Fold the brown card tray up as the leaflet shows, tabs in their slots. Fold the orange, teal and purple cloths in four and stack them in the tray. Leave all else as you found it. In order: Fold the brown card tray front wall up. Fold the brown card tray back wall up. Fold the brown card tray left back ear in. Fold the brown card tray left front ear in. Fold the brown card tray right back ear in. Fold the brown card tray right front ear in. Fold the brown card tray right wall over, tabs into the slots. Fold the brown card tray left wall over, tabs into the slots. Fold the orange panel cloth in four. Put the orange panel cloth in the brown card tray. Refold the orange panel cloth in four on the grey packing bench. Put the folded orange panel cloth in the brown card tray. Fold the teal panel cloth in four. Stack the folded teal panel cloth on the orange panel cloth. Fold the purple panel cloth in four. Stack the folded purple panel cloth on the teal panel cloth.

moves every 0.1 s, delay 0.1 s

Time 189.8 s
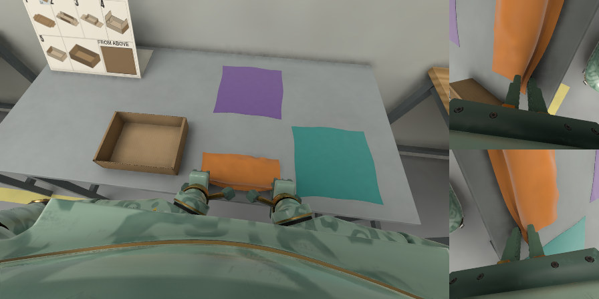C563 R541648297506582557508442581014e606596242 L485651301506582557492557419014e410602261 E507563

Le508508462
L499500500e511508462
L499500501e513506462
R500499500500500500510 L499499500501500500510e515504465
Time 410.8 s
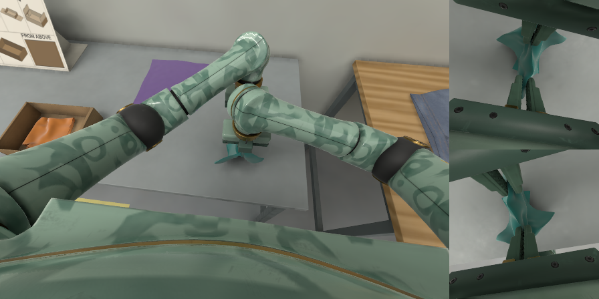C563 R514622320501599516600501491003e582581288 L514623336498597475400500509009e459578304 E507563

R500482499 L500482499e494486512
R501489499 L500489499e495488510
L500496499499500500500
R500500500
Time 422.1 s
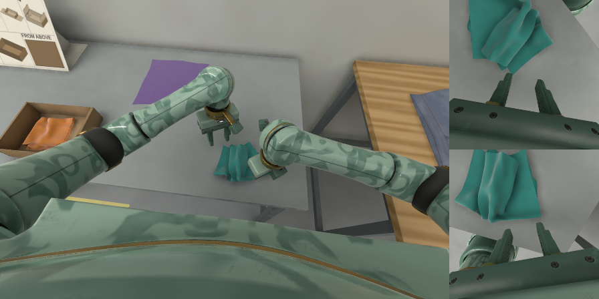C563 R531635306501599511588494547043e599584275 L495636329500599486409494459042e435589297 E507563

R510500502498481498500 L491500488503482502500e486506491
R508500502497482498500 L492501488503482502500
R506501502497482499500 L494500490503482502500
R504501502498481499500 L496500490503482501503
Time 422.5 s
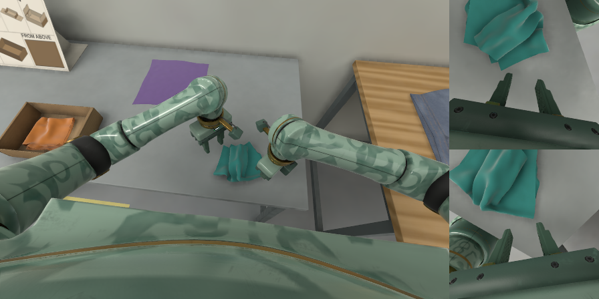C563 R535635307500600507571495570043e602582275 L491637324500600492424495435042e428591294 E507563

R502500502499481499500 L497501490502483501500
R501500502499482500500 L499501490501484501500
R500501502498482500500 L500501490501484500500
R500501502498482500503 L500501490501484500500
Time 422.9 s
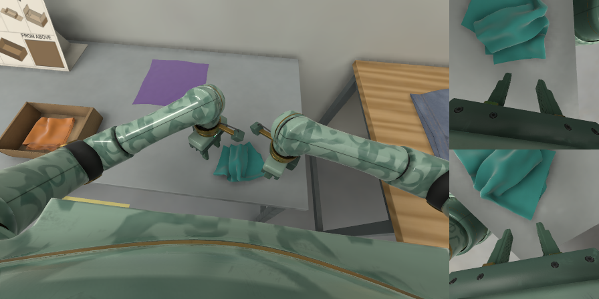C563 R536635308500600505548496588043e603581276 L490637320500600496444497418045e425592292 E507563

R500501502499482500500e498502500 L499501490501485500500
R500502502499482500500 L500501491501485500500
R500502501499482500500 L502502491501484500500e501505493
R500501502499482500500 L503502491501484501500e502506493
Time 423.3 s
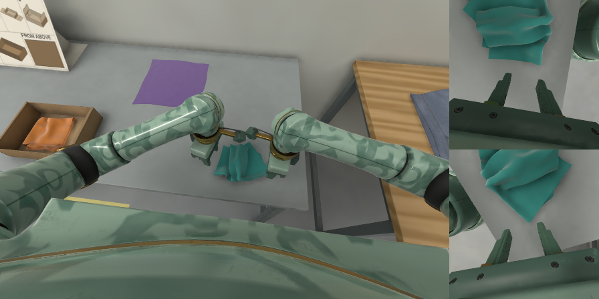C563 R536636309500600502522498598046e602581276 L490637315501600498465498406045e423593289 E507563

R501502502499482500500 L504502490501484500500
R501502502499483500500 L504502490501485500500
R500501501499490500500 L502501494500491500500
hold
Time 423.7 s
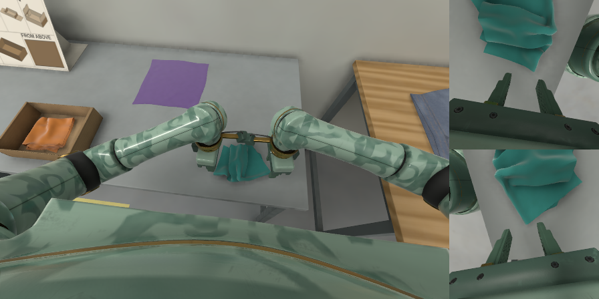C563 R537637310500600500495500600046e602581277 L491639311500600500489500401045e424595287 E507563

hold
R497506500501497500497 L504506497500500500497
R495512500501493500500 L508512494501500500495
R494514499501492500497 L508514494
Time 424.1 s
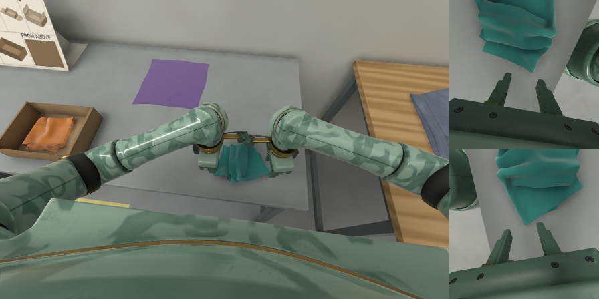C563 R536638310500600500490500600043e601581277 L492640310500600500491500400044e425596286 E507563

R495513499502493500494 L507513495500500500497
R496512499502493500500 L506512496500500500500
R497511500501493501500 L504511496
R498510500501495501500 L503510497
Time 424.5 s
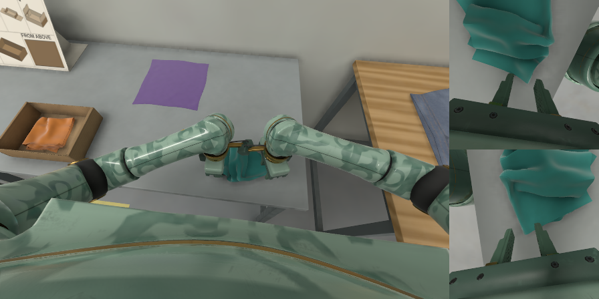C563 R534644310500600502479498598037e598584275 L495646308500600500491500400037e428598284 E507563

R499509500 L502510499
R499508500500499500500 L501509499
R499508500 L500508499
R500507499 L500507500
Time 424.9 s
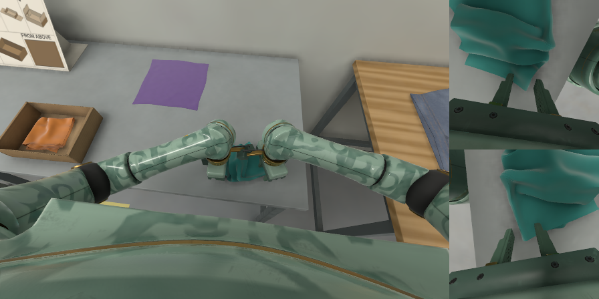C563 R533648310499600502474498597037e597586274 L496650307500600500491500400037e429599282 E507563

R500506499501499500500 L501506500
R500504500
R500501500500500500500 L500501499
hold
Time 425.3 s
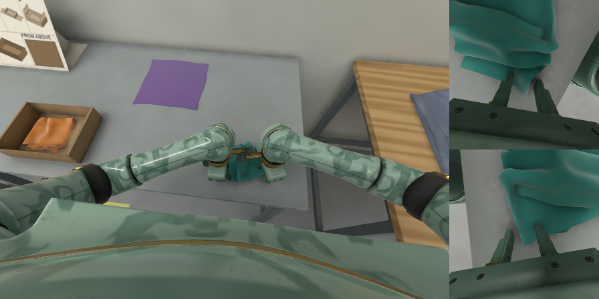C563 R533651310499600503473497596037e597587273 L496653308500600500491500400037e429600281 E507563

hold
hold
R500501500 L500500500
R500502500 L500502500
R500502500 L500503500
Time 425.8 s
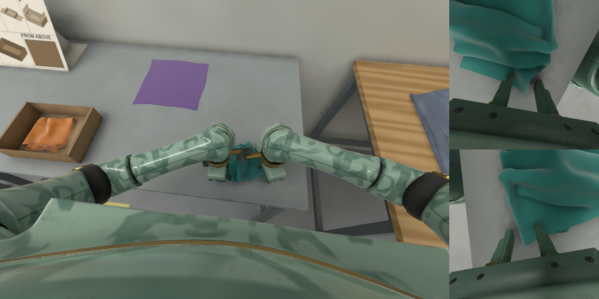C563 R533651310499600503473497596037e597587273 L496653307500600500491500400037e429600281 E507563

R500502499 L500503499
R500503499
hold
R500502500
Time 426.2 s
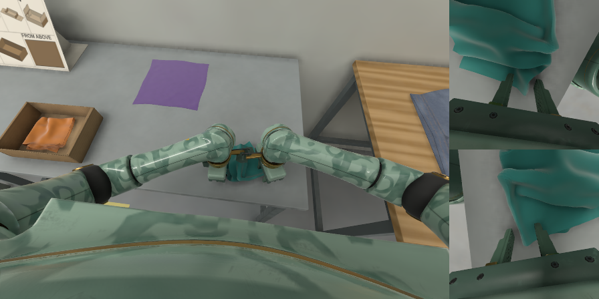C563 R533652310499600503473497596037e597587273 L496654308500600501491501400037e429600281 E507563

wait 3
R500502499500500500500 L500502500500500500500
R500502499500500500495 L500502500500500500494
hold
hold
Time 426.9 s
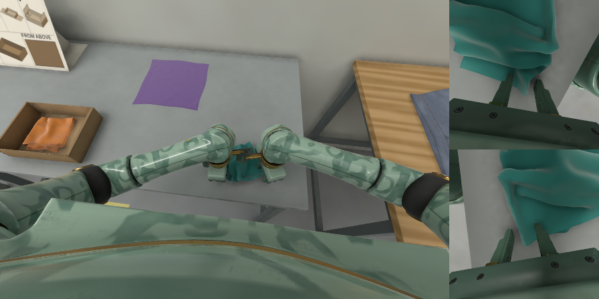C563 R533651310499600504473496596032e597587273 L496654308500600502491502400037e429600281 E507563

hold
R500502499500500500495 L499502499500500500496
hold
L499502499499500500497
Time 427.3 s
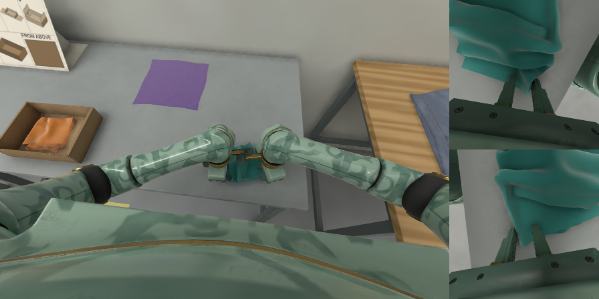C563 R533651310499600504473496596027e597588273 L496653308500600502491502400028e429600281 E507563

hold
R500502499499500500495 L500502499499500500497
hold
R501502499499500500494 L499502499500500500494
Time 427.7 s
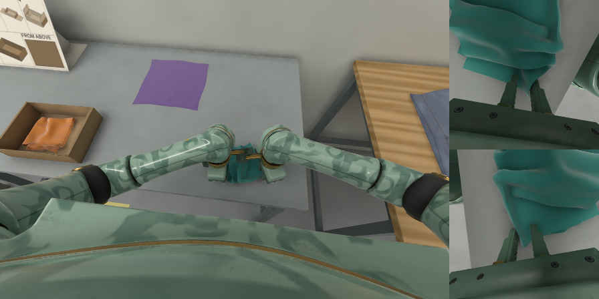C563 R533651310499600504473496596023e597588273 L496653308501600502491502400023e429600281 E507563

hold
R500502499500500500495 L499502499499500501496
hold
R500502499499500500496 L500502500500500500495
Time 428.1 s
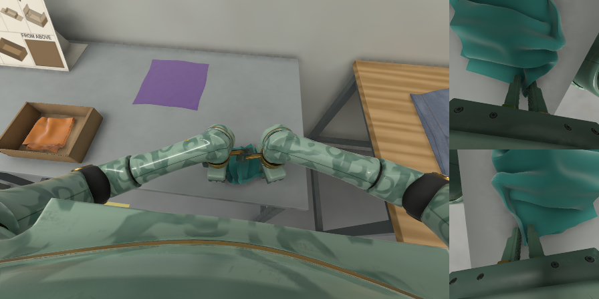C563 R533651310499600504473496596013e597588273 L496653308500600502491502400014e429600281 E507563

hold
R501502499499500500497 L499503499500500500497
hold
L500502499
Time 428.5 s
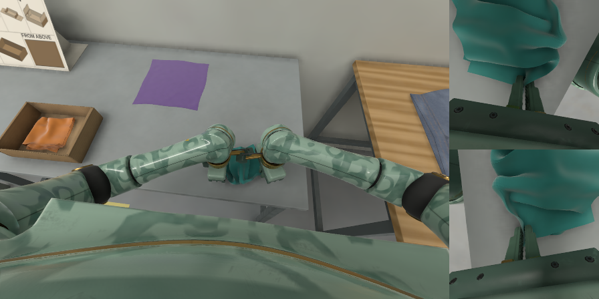C563 R533651310500600504473496596006e597587273 L496653308501600502491502400007e429600281 E507563

hold
hold
hold
hold
hold
hold
hold
hold
hold
hold
hold
hold
R500503500
hold
R501502499
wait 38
R500502500500500500497 L500502500499500500497
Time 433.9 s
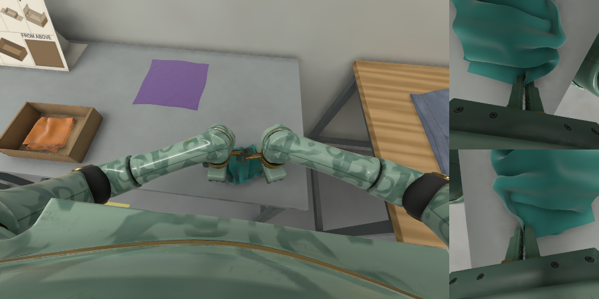C563 R533651310499600504473496596006e597587273 L496653308500600502491502400006e429600281 E507563

hold
hold
hold
R500502499500501500497 L499502500500500500497
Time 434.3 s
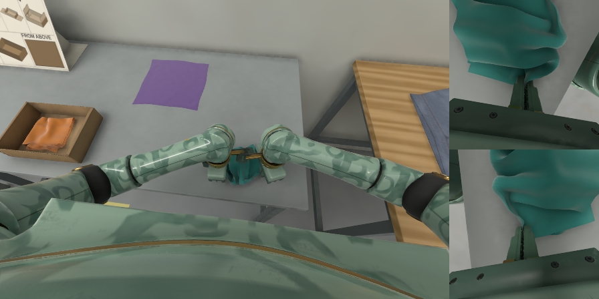C563 R533651310499600504473496596002e597587273 L496653308501600501491501400003e429600281 E507563

hold
hold
R501494500499502500500 L498495500
R501487500498504500500 L496487501
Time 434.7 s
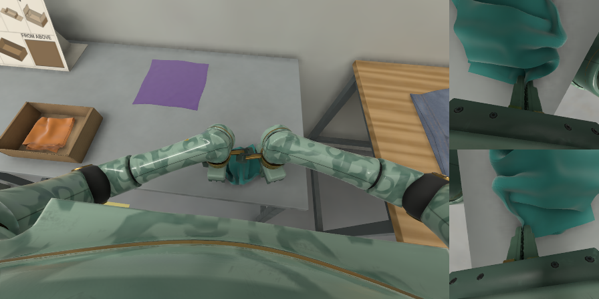C563 R533651310500600504474496596002e597588273 L496653308501600501491501400003e429600281 E507563

R501482500498505500500 L495482502499500501500
R501481499498505500500 L495481502
R502480500498506500500 L495480503
R502479501498506499500 L495479505
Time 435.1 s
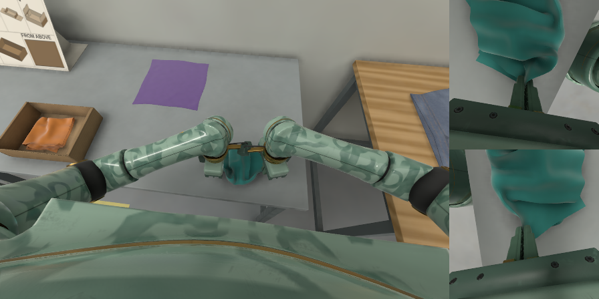C563 R534643310499600502481498598002e598585275 L494645308500600501491501400003e427598283 E507563

R503477503499505499500 L494477507499500500500
R503475504499505500500 L493475509
R504473508499506500500 L492473511
R505472512500506500500 L492472514
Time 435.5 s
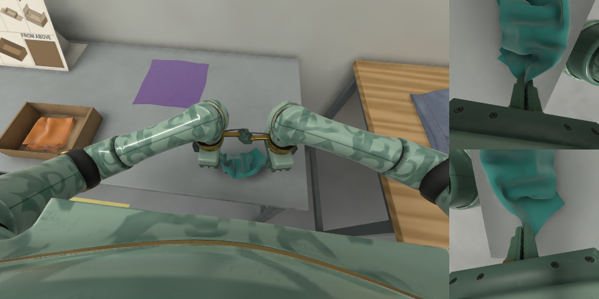C563 R535633311500600500490500599002e600580279 L491635312500600500491500400003e424594288 E507563

R505472515500506499500 L492472517
R505473516500506499500 L492473519e496482517
R504476517500506500500 L493476520e498484515
R504479517500505500500 L494479520e499485514
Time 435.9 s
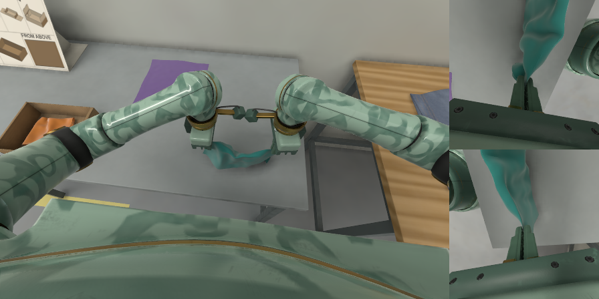C563 R537621318500600501499499600002e602572284 L488623320500600500491500400003e422587296 E507563

R504484519500504500500 L496483521
R504487522500503500500 L497486523
R504488525500503500500 L498488526
R504489527 L499489528
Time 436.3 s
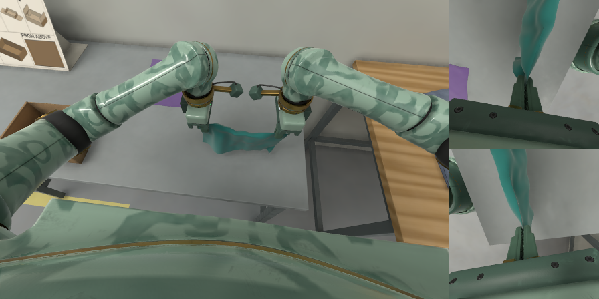C563 R539614327500600500504500600002e601566288 L486616330500600500491500400003e422580302 E507563

R504490528501502500500e490496508 L499490528
R504492527501503500500 L500491527
R503494524 L500494525e512498505
R502496522501502500500 L501496522
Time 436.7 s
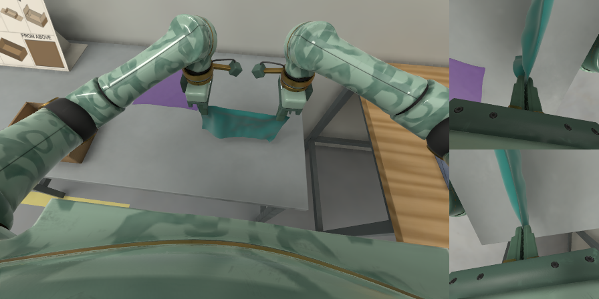C563 R540610339500600500508500600002e597563292 L486612342500600499491499400003e425576306 E507563

R502499519 L501499519501500500500
R502501517 L501501517502500500500
R502503515502500499500 L501503514502500500500
R501504513 L501504513502500500500
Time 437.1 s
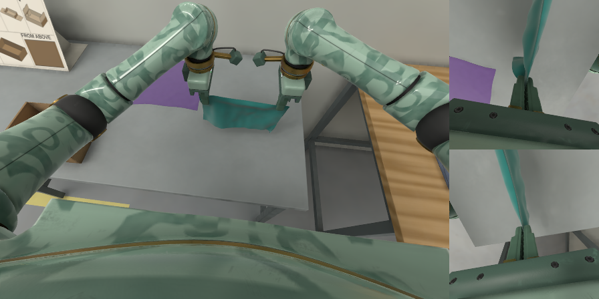C563 R541610347500600500509500600002e593562295 L486612350500600500491500400003e430576308 E507563

R501506511502500500500 L501506512502500500500
R501507509502500500500 L501507509502500500500
R501505505 L501505505
hold
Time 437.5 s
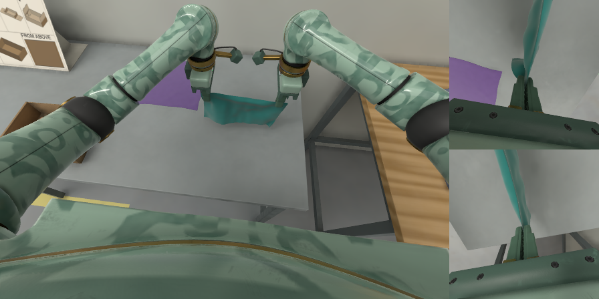C563 R542613352500600502509498600002e590563296 L486615355500600502491503400003e434577307 E507563

hold
hold
hold
hold
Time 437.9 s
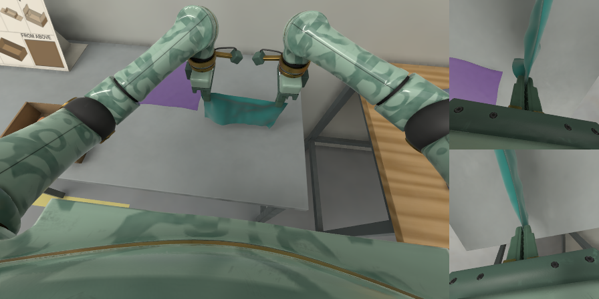C563 R542613352500600503509497600002e590564296 L487615355500600503491503400003e434577307 E507563

hold
hold
hold
hold
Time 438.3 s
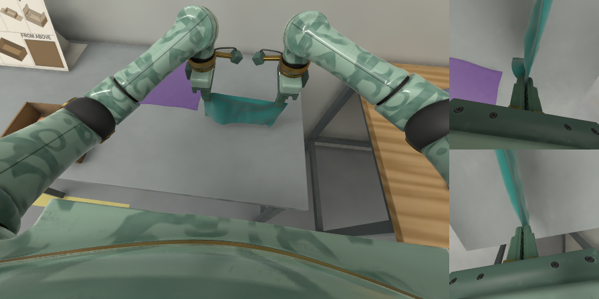C563 R542613352500600503509497600002e590564296 L487615355500600503491503400003e434577307 E507563

hold
hold
hold
hold
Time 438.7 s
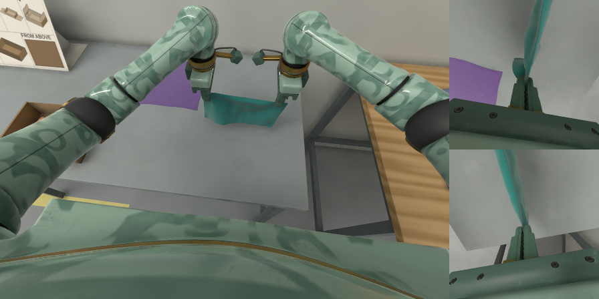C563 R542613352500600503509497600002e590564296 L487615355500600503491503400003e434577307 E507563

hold
hold
hold
hold
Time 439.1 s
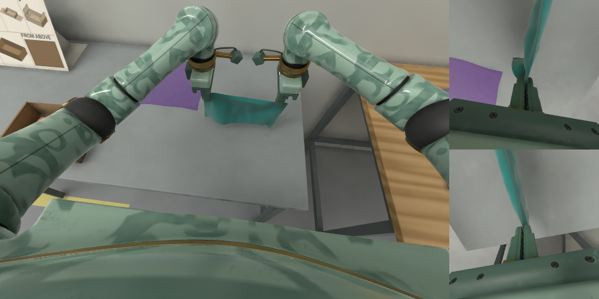C563 R542613352500600503509497600002e590564296 L487615355500600503491503400003e434577307 E507563

hold
hold
hold
R500501499 L500500499
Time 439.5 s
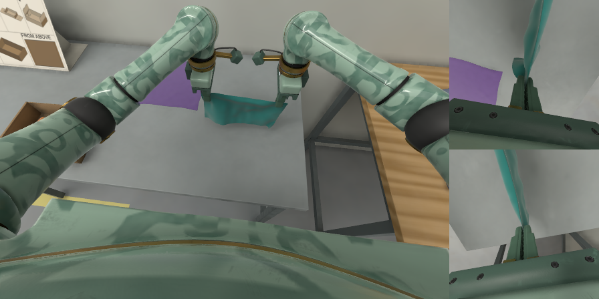C563 R542613352500600503509497600002e590564296 L487615355500600503491503400003e434577307 E507563

R500505499502500500500 L499507498502500500500
R500509498503500500500 L498514496503500500500e499514489
R500511496504500500500 L498516495504500499500e497515488
R501511495504500500500 L499514493504500499500e495513489
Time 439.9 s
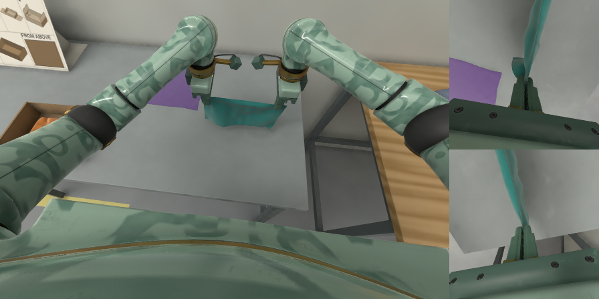C563 R542616351500600506509494599002e590566295 L486619354501600506491506401003e434580305 E507563

R500509492504500499500 L499511490504500500500
R499507488505500499500 L498509487505500500500
R498506484505500500500 L498507484505500499500
R498506481504500500500 L498505481504500499500
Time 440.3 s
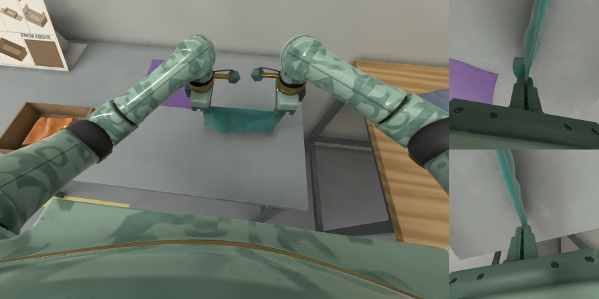C563 R542620347501599513509487599002e593569291 L486624350501599513491513401003e430585300 E507563

R498506480504500499500 L497505481504500500500
R498506480505500499500 L498507481505500500500
R499507481505500500500 L498507482505500499500
R498507482505500500500 L498507483506500499500
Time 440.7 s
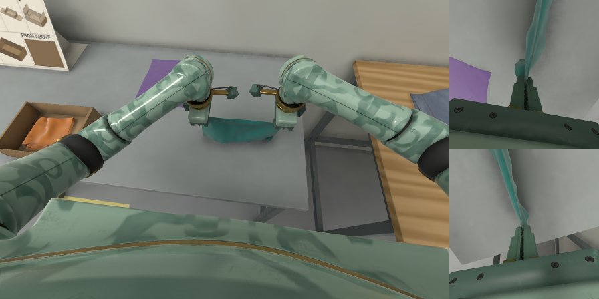C563 R541623339502598520509480598002e598572286 L485627341502598520491520402003e425590294 E507563

R498508484506500499500 L498508484506500500500
R498509484506500499500 L498509485506500500500
R499509484506500499500 L498509485506500499500
R499510484506500499500 L499510484506500499500
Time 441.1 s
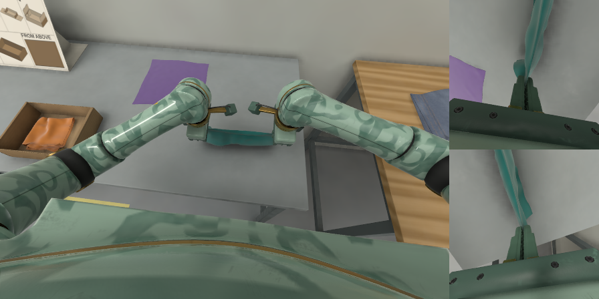C563 R540626332503596529509471595002e602576281 L484631335503596529491529405003e421593288 E507563

R498512484506500500500 L499511484506500500500
R498514484506500500500 L498512484506500500500
R498516483506500499500 L498513484506500499500
R498517484506500499500 L498514484506500499500
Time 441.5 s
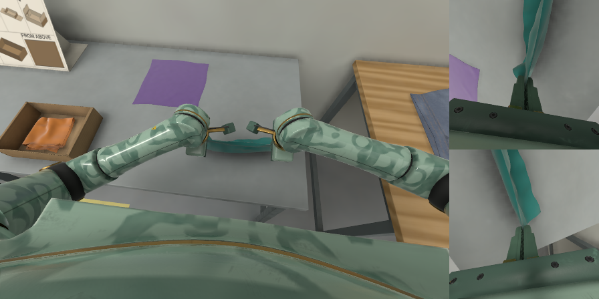C563 R539632325504593537509463592002e603581275 L484636328503593537491537408003e417596281 E507563

R499517485506500499500 L499514486506500499500
R499516487506500500500 L499513488506500499500
R499514488505500500500 L499512489505500500500
R499513489504500500500 L499512489504500500500
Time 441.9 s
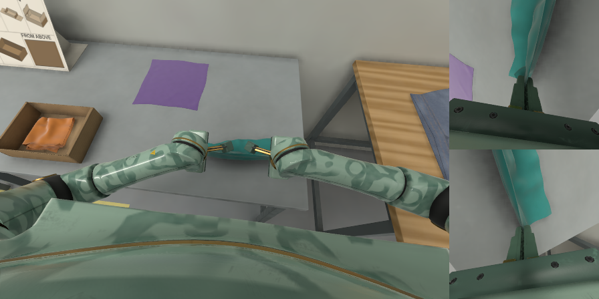C563 R539640319504589545509455589002e604585269 L483642322504589545491545411003e413598275 E507563

R499512490503500499500 L499511490503500499500
R499511491503500499500 L499511491503500499500
R499510492503500500500 L499510492503500500500
R499509493503500500500 L499510493502500500500
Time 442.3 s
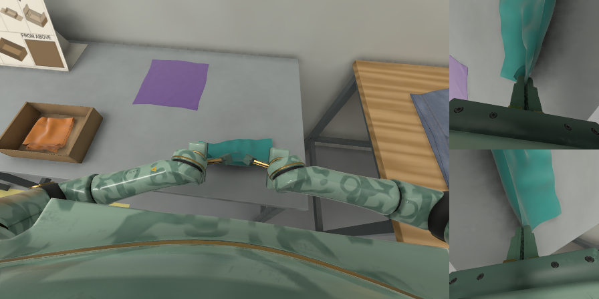C563 R539645315505587550508450586002e604588265 L483647318505587550492550414003e411599271 E507563

R500508494503500500500 L499509494502500500500
R499508495502500500500 L499508496503500500500
L500505498
R500501499501500500500
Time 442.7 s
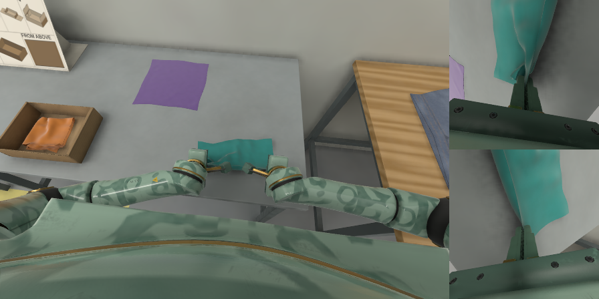C563 R538649313505585552508447585002e604590262 L482651316505585553492553416003e410600268 E507563

hold
hold
R501495501497500500500 L500494500497499500500
R501489502493500500500 L500489501494500500500
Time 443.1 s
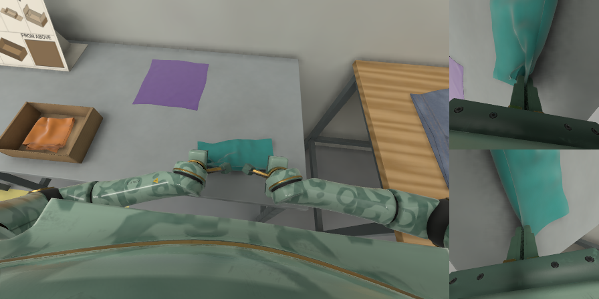C563 R538649313505585552508447585002e604590262 L483651316505585552492552415003e410600268 E507563

R500486501492500501500 L500486501492500501500
R499485500492500501500 L499485500492500501500
R500484500493500500500 L499485499493500501500
R500484499492500500500 L500484499493500501500
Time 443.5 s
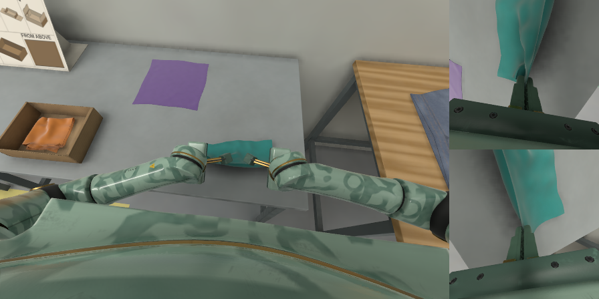C563 R538642313504590542509457590002e604588265 L482645316504591542492542410003e411600270 E507563

R500482497492500501500 L500482498492500501500
R500480497492500501500 L499480496492500501500
R500478495492500500500 L499478495492500501500
R500476495492500500500 L499477494492500501500
